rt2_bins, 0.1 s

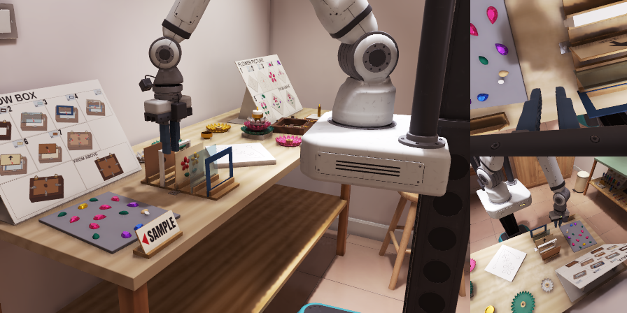R 477 218 901, 0 0 -100, -28 -96 0, 17. Base. Camera -43 1089 1200, 36 -88 -31, -93 -37 0

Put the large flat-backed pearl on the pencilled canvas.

0 130 145 123 128 128 121 216 128 128 128
